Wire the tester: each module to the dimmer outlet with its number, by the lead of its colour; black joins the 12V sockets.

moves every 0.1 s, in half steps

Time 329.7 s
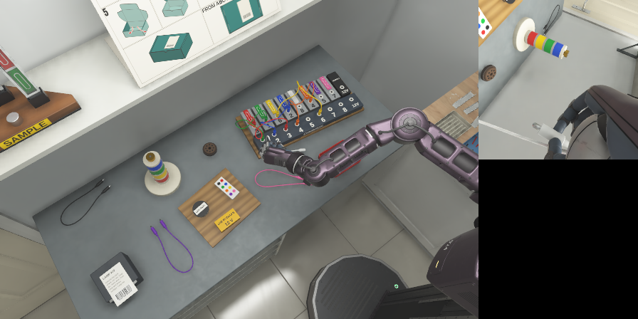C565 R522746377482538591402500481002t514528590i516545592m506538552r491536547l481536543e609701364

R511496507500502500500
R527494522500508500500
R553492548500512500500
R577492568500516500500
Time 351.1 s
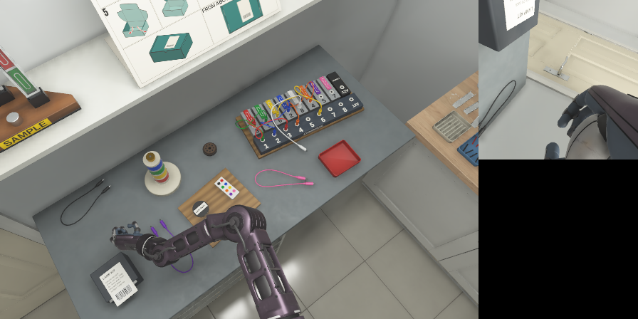C565 R408766316459538583411500455012t514522591i514556592m506537562r492534555l482533550e502711303

hold
hold
hold
hold
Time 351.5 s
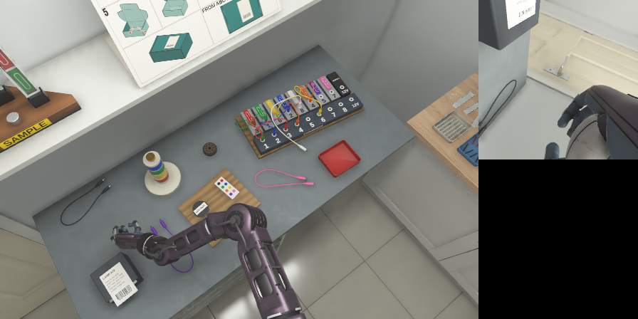C565 R409766317458538583411500455012t514522591i514556592m506537562r492534555l482533550e502711303

hold
hold
hold
R501498497497506499500
R501496497492514498500
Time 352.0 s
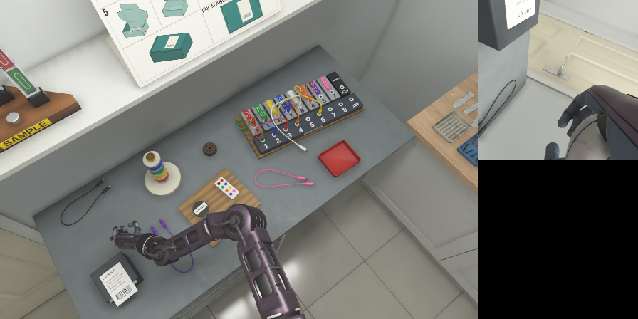C565 R409766317459538583410500456012t514522591i514556592m506537562r492534555l482533550e502711303

R501492497483528494500
R502490499474542492500
R504490500467550491500
R506492503466554494500
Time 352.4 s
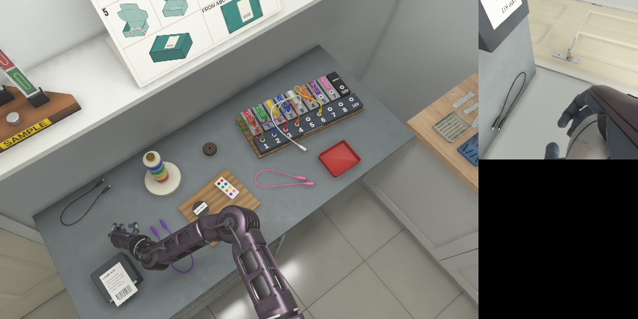C565 R409765317481552583402499478012t514522591i514556592m506537562r492534555l482533550e497708301

R510494506466554497500
R515496505465556500500e469486486
R518498508464556502500
R521498508464556505500
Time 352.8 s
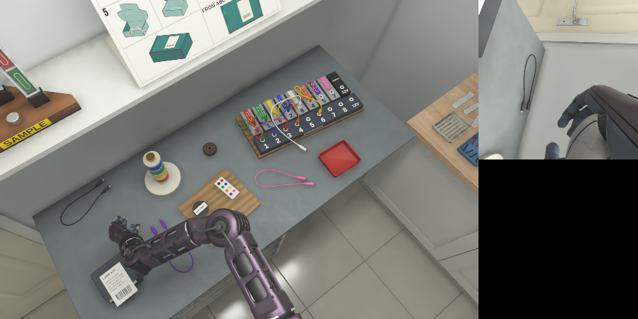C565 R413765318509570571401498514012t514522591i514556592m506537562r492534555l482533550e492706298

R523502512466554509500
R526504513466554513500
R529506513468556516500
R531510514469556518500
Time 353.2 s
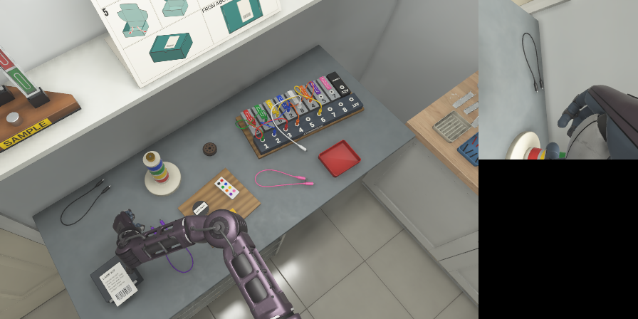C565 R418766320524585547412499548012t514522591i514556592m506537562r492534555l482533550e491707298

R534514515472556519500
R534518515474554522500
R536524514476554526500
R535528512479554528500e522508510
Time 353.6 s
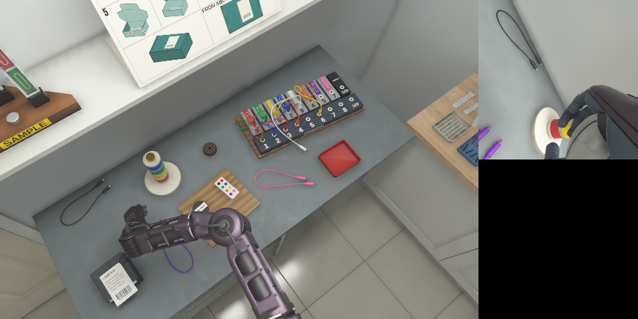C565 R424770323524595521435499576012t514522591i514556592m506537562r492534555l482533550e494709299

R535532512480554530500
R532536511483554531500
R534542510487554533500
R533548509490556534500
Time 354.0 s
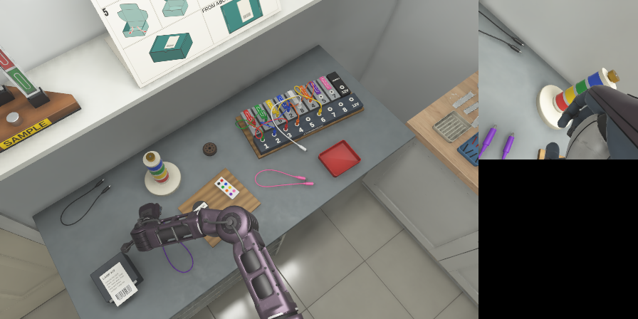C565 R429778325508600504466499594012t514522591i514556592m506537562r492534555l482533550e499711301

R529554506492556535500
R526560505495556535500
R523566503498554536500
R520572502502554536500
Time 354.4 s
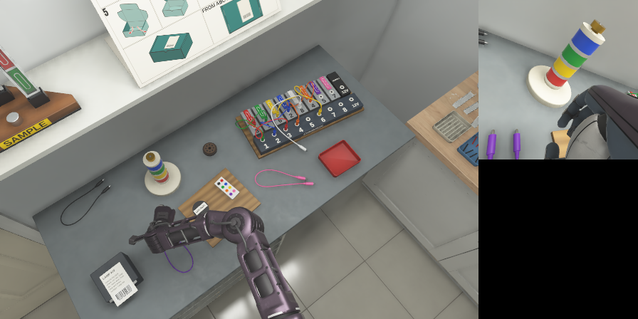C565 R434789326486599501502499600012t514522591i514556592m506537562r492534555l482533550e501717302

R516576500504554535500e485540486
R513574499508550533500e477542481
R510560497506538526500
R507540496506526518500
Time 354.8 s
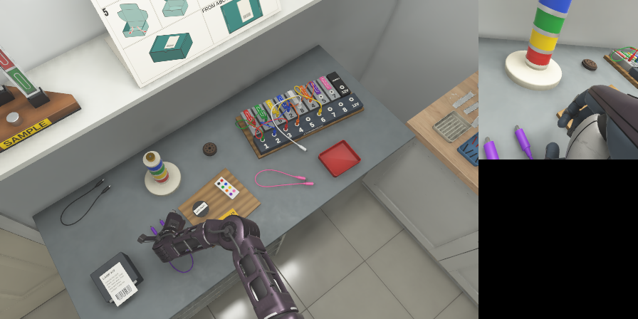C565 R435802327468594512533499594012t514522591i514556592m506537562r492534555l482533550e498724299

R503518498
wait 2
R501498497500500500500
hold
R493506500
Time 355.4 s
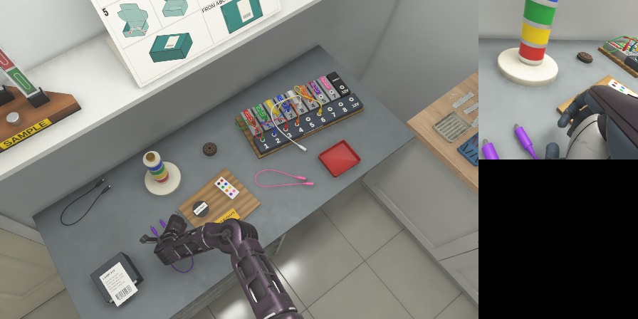C565 R436805327465593515538500592012t514522591i514556592m506537562r492534555l482533550e497726298

R480518505
R467534510
R460546512499502498500
R467546508
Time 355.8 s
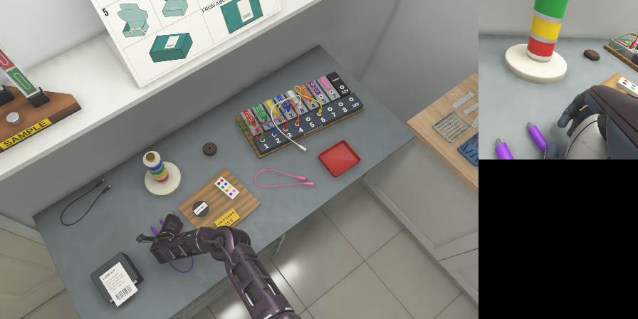C565 R431809328466593514538500592012t514522591i514556592m506537562r492534555l482533550e491731293

R483536503
R497520499
hold
hold
